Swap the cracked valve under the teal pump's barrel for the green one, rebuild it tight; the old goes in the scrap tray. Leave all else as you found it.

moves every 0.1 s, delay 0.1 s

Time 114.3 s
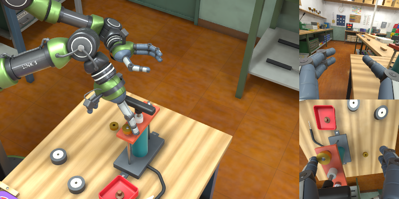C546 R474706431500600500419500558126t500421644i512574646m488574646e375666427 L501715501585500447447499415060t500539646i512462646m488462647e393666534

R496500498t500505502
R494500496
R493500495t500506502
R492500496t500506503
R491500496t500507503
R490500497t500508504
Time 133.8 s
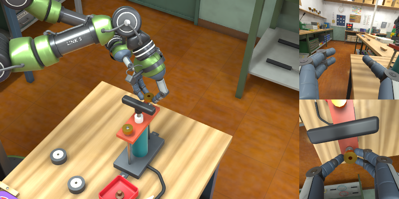C546 R499700446500600500419500559020t500482644i512519646m488519646e401656436 L501715501585500447447499415060t500539646i512462646m488462647e393666534

R499502499
R499503499
R499503499
R498503499
R498503499
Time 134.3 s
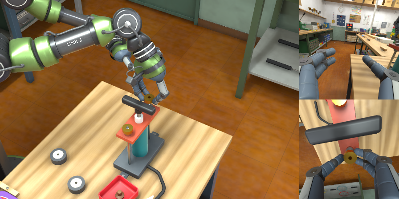C546 R500701446501600500419501559020t500482644i512519646m488519646e401656436 L501715501585500447447499415060t500539646i512462646m488462647e393666534

R498504499
R498505499
R498507499
R499499499
hold
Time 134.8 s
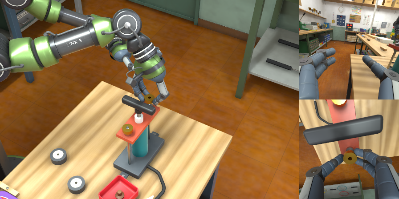C546 R500702446501600500419501559020t500482644i512519646m488518645e401656435 L501715501585500447447499415060t500539646i512462646m488462647e393666534

hold
hold
hold
hold
R497499499
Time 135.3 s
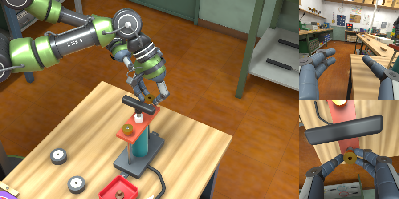C546 R500701446500600500419500559020t500481644i512519646m488518645e402656435 L501715501585500447447499415060t500539646i512462646m488462647e393667534

R497499498
R496498498
R496498498
R495498499
R496500499
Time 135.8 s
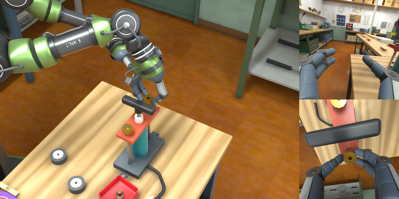C546 R499701446500600500419500559020t500481644i512519646m488518646e401656435 L501715501585500447447499415060t500539646i512462646m488462647e393667534

R498501500500499500500
R499502500
R499503500
R499505499
R499506499
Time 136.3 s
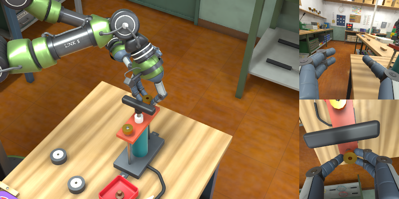C546 R498702446500600500419501558020t500481644i512519646m488518645e400656435 L501715501585500447447499415060t500539646i512462646m488462647e393666534

R499499500
Rt500512496i500487495
hold
hold
hold
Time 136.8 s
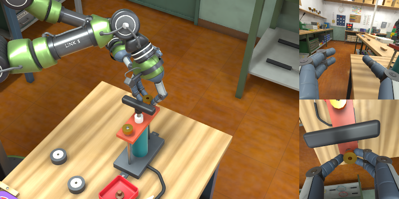C546 R498702446500600500419500558020t500481645i512519646m488518645e400656435 L502715501585500447447499415060t500539646i512462646m488462647e393666534

hold
hold
R499499499
R500498499501501500500
R501498500
hold
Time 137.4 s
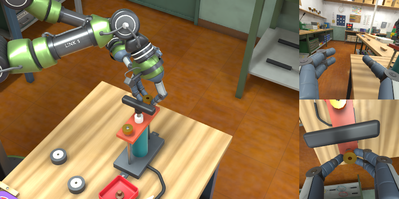C546 R498701446500600500419500558020t500481645i512519646m488518645e400656435 L501715501585500447447499415060t500539646i512462646m488462647e393667534

R501499500500500500500
R500501500
R499502500
R498503500
R498503499
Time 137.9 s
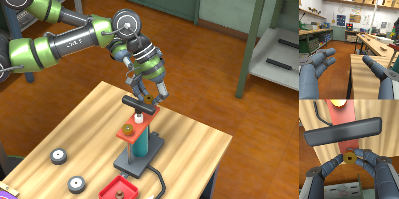C546 R499702446500600500419500559020t500481645i512518646m488518645e401656435 L501715501585500447447499415060t500539646i512462646m488462647e393667534

R499503499
R499504499
R499504500
R499504500
R499503500
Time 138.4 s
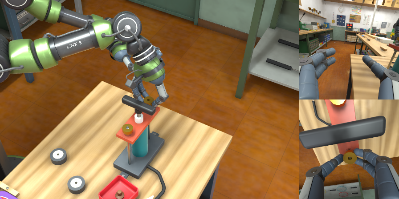C546 R499704446500600500419500559020t500481645i512518646m488518645e401656435 L501715501585500447447499415060t500539646i512462646m488462647e393667534

R499502499
hold
hold
R498500500t500506498i500494498m500495499
R497500500t500501500i500500501m500499500
R495500502t500498500i500502500m500501500
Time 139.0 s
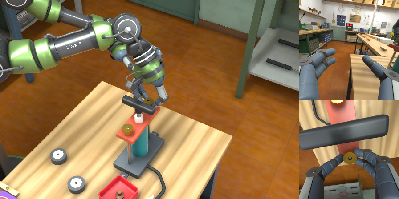C546 R499705446500600500419500559020t500481645i512519646m488518645e401656435 L501715501585500447447499415060t500539646i512462646m488462647e393666534

R493500503t500498500i500503500m500503500
R491500505t500497500i500504500m500504500
R489500507t500493499i500508500m500509500
R488501508t500484500i500516501m500517501
R487501509t500475499i500523501m500524501
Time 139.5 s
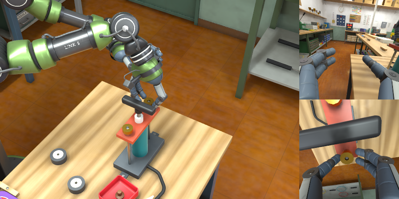C546 R497705447500600500419500559034t500472646i512523646m488522646e399657435 L502715501585500447447499415060t500539646i512462646m488462647e393667534

R487500509t500468497i500528500m500528501
R489499508t500462495i500529500m500530500
R489500507t500473498i500529499m500527500
R490500507t500486501i500523499m500523499
R489500507
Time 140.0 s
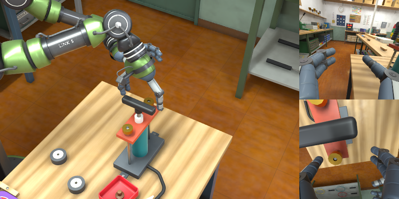C546 R492705451500600500419500559116t500428643i512560647m488560647e396658436 L501715501585500447447499415060t500539646i512462646m488462647e393666534

R489499507
R489499506t500501501m500501500
R489499505t500501501
R487500499
R484500494
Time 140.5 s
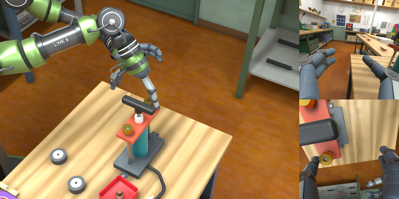C546 R488705454500600500419500559126t500423645i512574646m488574646e392660436 L501715501585500447447499415060t500539646i512462646m488462647e393666534

R480500494t500504502
R478500498t500506502
R479499506t500508503
R483499513t500509504
R490499519t500509504
